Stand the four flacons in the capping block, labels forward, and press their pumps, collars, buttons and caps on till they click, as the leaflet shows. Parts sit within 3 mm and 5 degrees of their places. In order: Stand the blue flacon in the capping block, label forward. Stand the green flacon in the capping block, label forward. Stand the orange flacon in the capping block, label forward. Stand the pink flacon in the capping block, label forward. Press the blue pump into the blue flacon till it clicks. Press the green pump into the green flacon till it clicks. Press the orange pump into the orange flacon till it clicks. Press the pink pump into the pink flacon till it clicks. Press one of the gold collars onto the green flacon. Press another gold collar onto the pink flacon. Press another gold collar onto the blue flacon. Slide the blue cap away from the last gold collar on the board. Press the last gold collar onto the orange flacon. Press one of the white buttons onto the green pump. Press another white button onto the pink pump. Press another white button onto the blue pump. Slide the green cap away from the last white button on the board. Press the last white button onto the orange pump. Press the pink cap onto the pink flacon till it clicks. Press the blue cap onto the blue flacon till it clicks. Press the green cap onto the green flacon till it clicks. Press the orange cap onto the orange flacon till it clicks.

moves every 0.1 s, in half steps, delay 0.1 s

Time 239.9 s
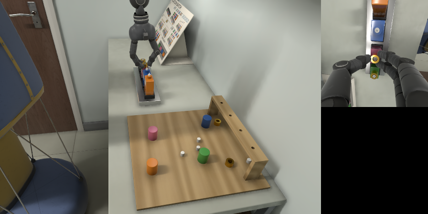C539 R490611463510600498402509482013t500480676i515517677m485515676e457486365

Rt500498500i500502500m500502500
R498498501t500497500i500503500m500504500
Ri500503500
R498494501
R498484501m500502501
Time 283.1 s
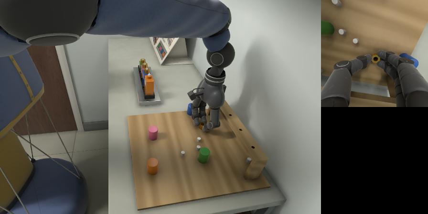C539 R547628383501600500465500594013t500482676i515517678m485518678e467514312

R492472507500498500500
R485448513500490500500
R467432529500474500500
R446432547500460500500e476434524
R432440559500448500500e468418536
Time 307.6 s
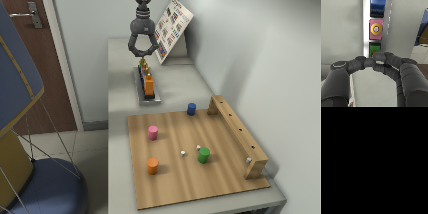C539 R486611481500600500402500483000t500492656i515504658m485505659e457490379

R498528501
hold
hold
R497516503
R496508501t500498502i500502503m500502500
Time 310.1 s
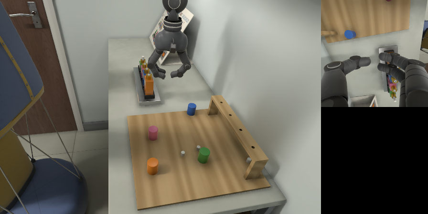C539 R515603416500600501400500504017t500479659i515519660m485519660e455485328

R541516408499508498500e496516447
R541516411499508498500e496514453
R540514409499510498500e497516454
R541514408500510500500e497520454
R541518408500510500500
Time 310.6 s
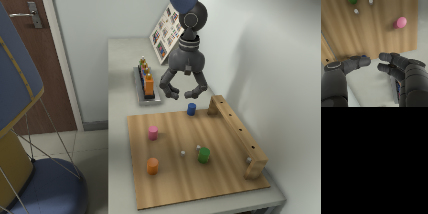C539 R526607391500600501401500513017t500479659i515519660m485519660e453489312

R541520411499510498500
R538530416499508498500
R535540421497508500500
R527550439497506500500
R517558459499504498500
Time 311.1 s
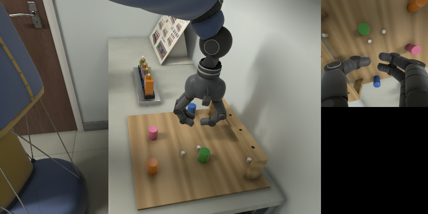C539 R537615366500600501402499521017t500479659i515519660m485519660e453496301

R507550481e522556473
R502536493e520550480
R499522498
R498508504
R498500504
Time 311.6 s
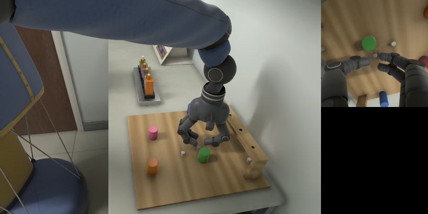C539 R540628360500600501403500523017t500479659i515519660m485519660e457506295

R497500503
hold
R498498501
hold
hold
hold
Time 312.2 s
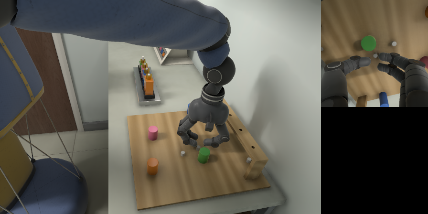C539 R540628360500600500403500523017t500479659i515519660m485519660e457507295

hold
hold
R498496504
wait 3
R497508503500502500500t500505500i500495500m500495500
R495520504
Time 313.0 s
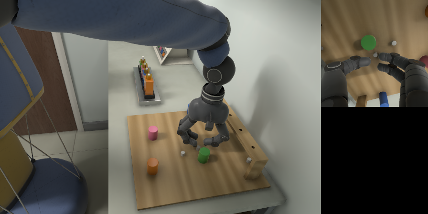C539 R540628360500600500403500523017t500479659i515519660m485519660e457507296

R495522504i500495500m500495500
R497514503t500504500i500495500m500495500
R498504501i500495500m500495500
Rt500504500i500495500m500495500
Rt500499500i500499500m500498500
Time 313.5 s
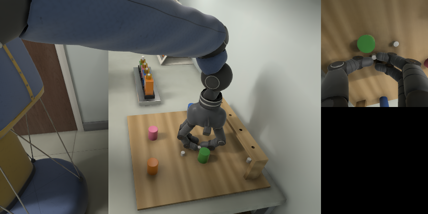C539 R540633360500600500403500524004t500485659i515512661m485511660e458509295

Rt500501498i500498498m500500499
Rt500502497i500497497m500500498
Ri500497498
Rt500504498i500497499m500498499
Rt500503499
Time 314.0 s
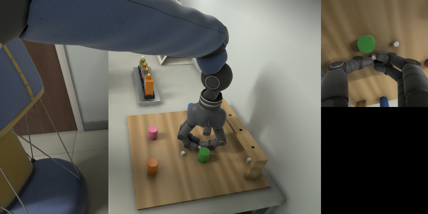C539 R540633360500600500403500524002t500486658i515512660m485509659e458509295

Ri500498499m500499500
Rt500500499i500499499m500501500
Rt500499500i500501500m500502500
Rt500497500i500502500m500504500
Rt500496500i500503500m500505500
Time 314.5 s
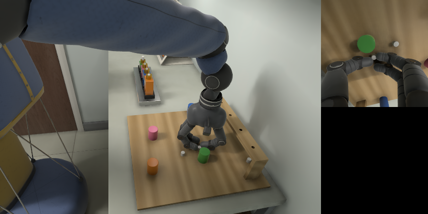C539 R540633360500600500403500524003t500485658i515513660m485509658e458509295

Ri500503500
Ri500503500m500504501
Rm500503501
Rm500503501
R500498500497500500500
R500498497
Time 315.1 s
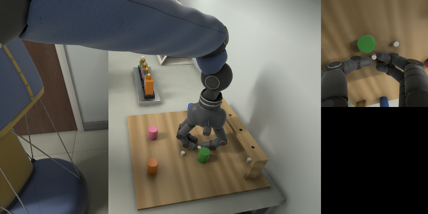C539 R540633360500600500403500524012t500481658i515517660m485515659e458509295

Rm500501501
hold
hold
R500496500t500505500i500495500m500495500
R499496498501500502500
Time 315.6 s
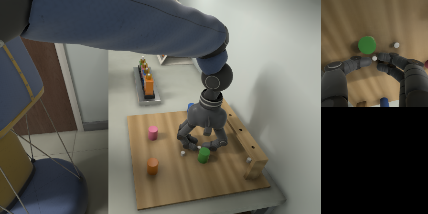C539 R540633360500600499403500524013t500481658i515517660m485517660e459509296

Rt500505500i500495500m500495500
R498498501t500504500i500495500m500495500
Rt500498500i500500499m500495500
Rt500499500i500498499m500500499
Rt500501499i500497498m500500499
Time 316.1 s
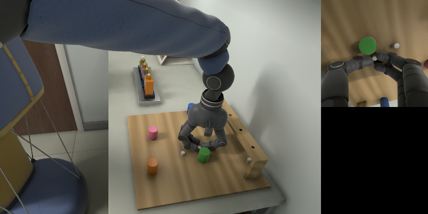C539 R540633359499600500403499524003t500485659i515513661m485509660e459509295

Rt500503499m500500499
hold
Rt500503499i500497499
R497494503
R495474510m500499500
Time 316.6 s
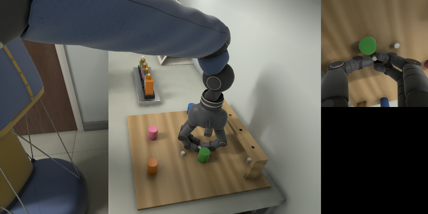C539 R540633359499600500403499524003t500486658i515513661m485509659e459509295

R489450521499498498500i500496498
R477436547499494498500e491464524
R464436571500492500500e495462534
R458444585500492500500e500468540
R454456593500490500500e503474543
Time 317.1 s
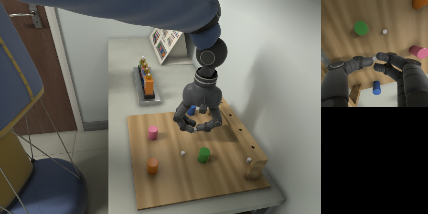C539 R535619371500600500402500519002t500486659i515513661m485508659e456502299

R453464595501490502500
R453466595501490502500
R453466595498488501500
R451464596500488500500
R453462598501490502500e503478555
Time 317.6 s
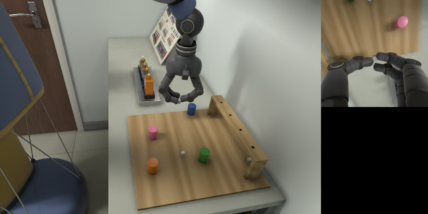C539 R522610396500600499400500509002t500486658i515513661m485508659e457495312

R453464595501490502500e502478560
R451466596500488500500e503480561
R451466596500488500500e503484561
R453464598501490502500e500484564
R453466598501490502500
